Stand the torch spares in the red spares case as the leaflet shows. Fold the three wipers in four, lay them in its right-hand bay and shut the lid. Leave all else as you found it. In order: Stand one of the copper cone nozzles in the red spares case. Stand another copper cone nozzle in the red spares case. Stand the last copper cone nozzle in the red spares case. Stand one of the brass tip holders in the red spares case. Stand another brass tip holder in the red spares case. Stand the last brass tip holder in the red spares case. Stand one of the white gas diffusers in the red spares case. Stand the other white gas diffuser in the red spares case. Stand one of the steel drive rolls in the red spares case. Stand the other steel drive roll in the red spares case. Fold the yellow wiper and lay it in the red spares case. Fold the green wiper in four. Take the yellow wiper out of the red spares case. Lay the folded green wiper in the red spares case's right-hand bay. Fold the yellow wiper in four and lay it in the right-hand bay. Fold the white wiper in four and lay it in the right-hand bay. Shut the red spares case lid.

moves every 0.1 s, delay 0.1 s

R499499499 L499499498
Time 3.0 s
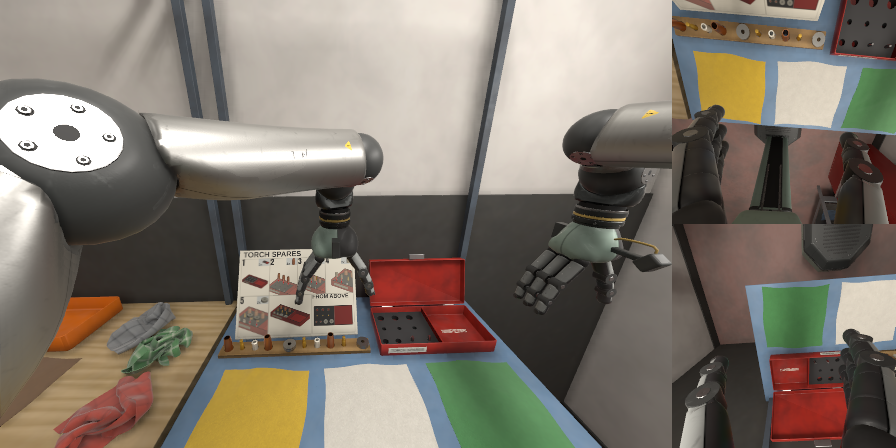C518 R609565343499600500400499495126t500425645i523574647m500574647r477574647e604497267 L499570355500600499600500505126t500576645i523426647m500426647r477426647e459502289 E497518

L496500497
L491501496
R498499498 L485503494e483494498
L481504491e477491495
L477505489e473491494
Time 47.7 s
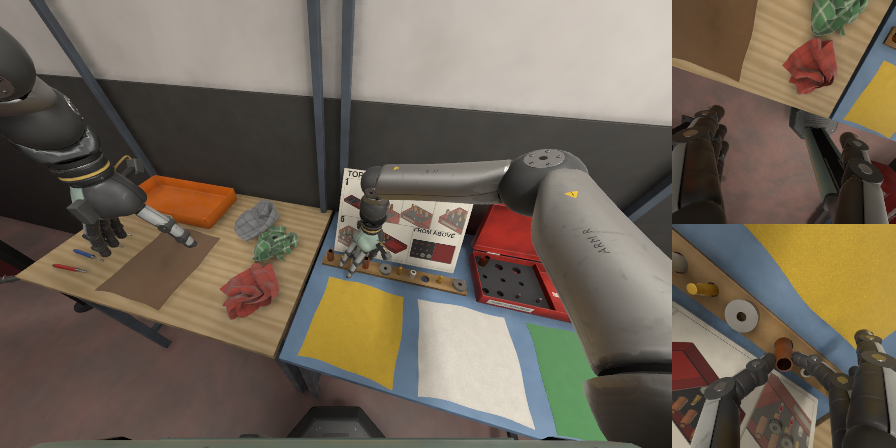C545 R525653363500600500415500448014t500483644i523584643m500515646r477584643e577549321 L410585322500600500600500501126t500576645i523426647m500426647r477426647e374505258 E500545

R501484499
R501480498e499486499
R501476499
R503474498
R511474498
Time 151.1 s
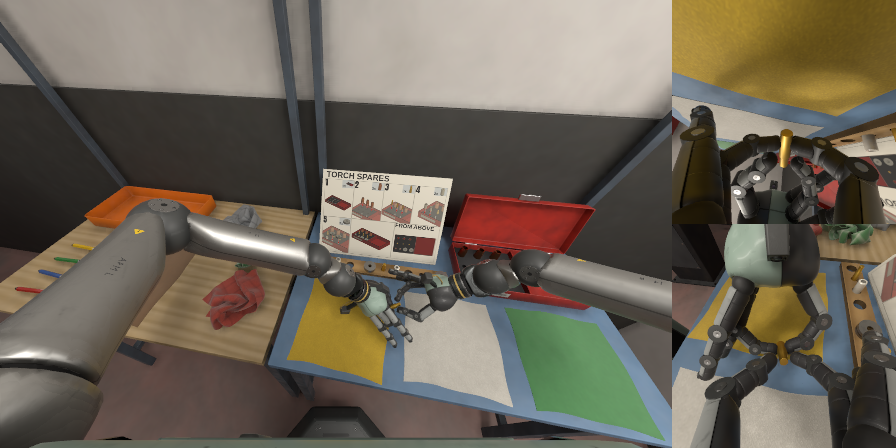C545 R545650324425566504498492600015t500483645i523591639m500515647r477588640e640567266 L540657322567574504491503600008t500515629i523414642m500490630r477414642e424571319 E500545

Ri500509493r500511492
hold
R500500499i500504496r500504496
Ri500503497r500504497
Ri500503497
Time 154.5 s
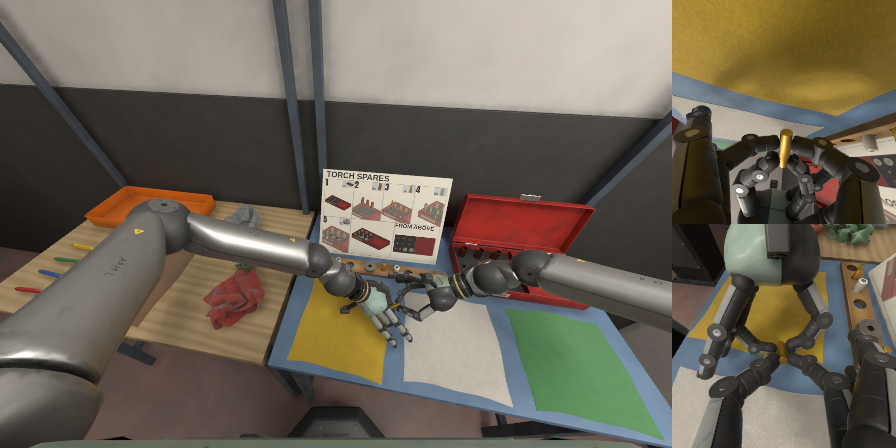C545 R546651324425566504497492600005t500487644i523578645m500510646r477579645e640567266 L540657322567574504491503600011t500517629i523413642m500488631r477414642e424571319 E500545

Rr500498501 Lt500506500i500498499m500494499r500498499
Lt500508501i500491494m500490500r500491494
Lt500506501i500490493r500490493
Li500489491
Lt500501500i500491493
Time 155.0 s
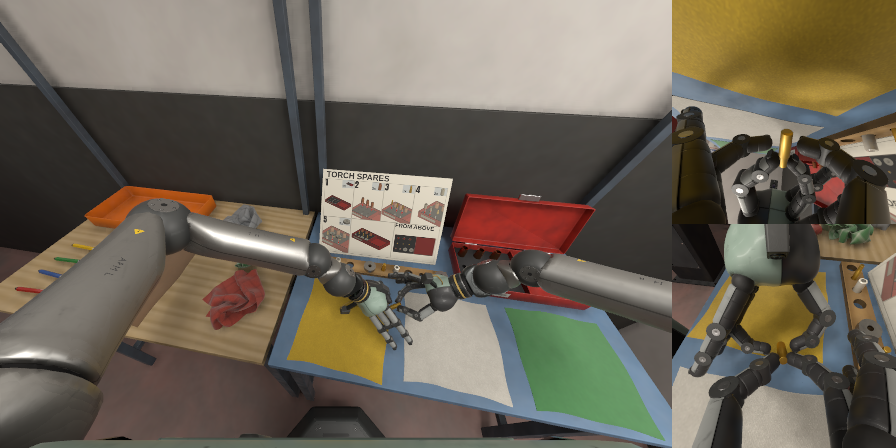C545 R546651324425566504498492600005t500487644i523578645m500510646r477578645e640567266 L540657322567574504491503600027t500523629i523405636m500479630r477406637e424571319 E500545

Li500493494r500496497
hold
Lr500496497
Li500499499r500496496
Lr500496496
hold
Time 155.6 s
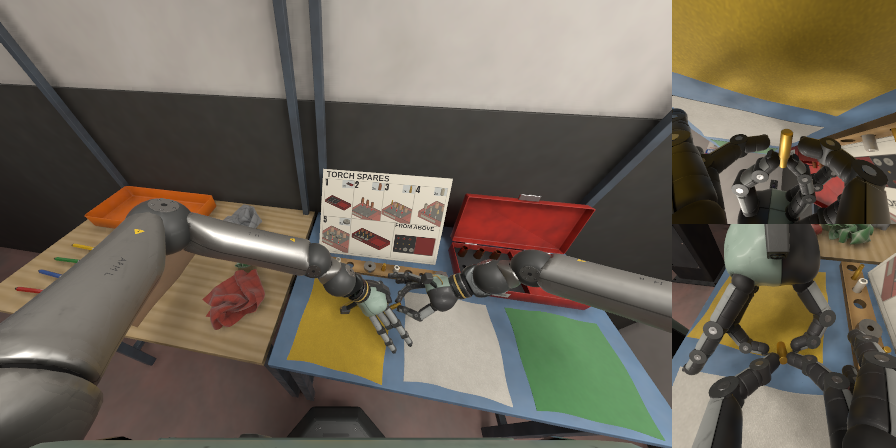C545 R546651324425566504498492600005t500487644i523578645m500510646r477577645e640567266 L540657322567574504491503600028t500524629i523398630m500478630r477402634e424571319 E500545

Lr500493494
hold
hold
Lr500498498
hold
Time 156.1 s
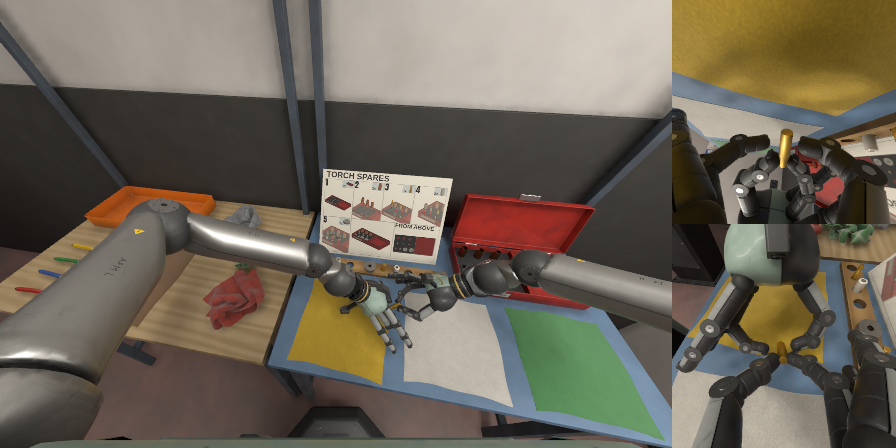C545 R546651324425566504498492600005t500487644i523578645m500510646r477577645e640567266 L540657322567574504491503600028t500524629i523398629m500478630r477397629e424571319 E500545

hold
R502497499 L497496499
R505494500 L494493498
R507492500500499499500 L491491498
R508493500501498498500 L489489499
R505495500501497496500 L487487499
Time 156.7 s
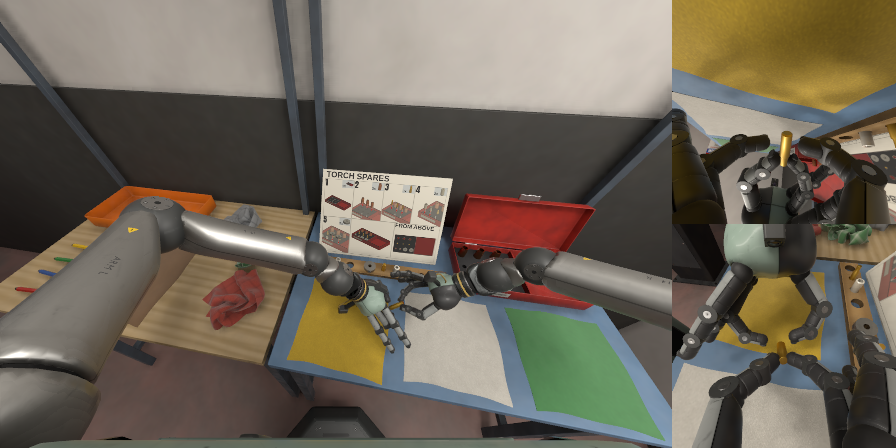C545 R548648324426567503496492600005t500487644i523578645m500510646r477577645e641566265 L538654322567574504491503600028t500524629i523398629m500478630r477397629e420569318 E500545

R503497500502495495500 L485486498
R502497500502494494500 L483485498500501500500e486486498
R503497500502493492500 L482485498500502501500
R504496500503492491500e496494512 L484488498501505504500
R505496501504492491500e496492512 L485491498502508506500
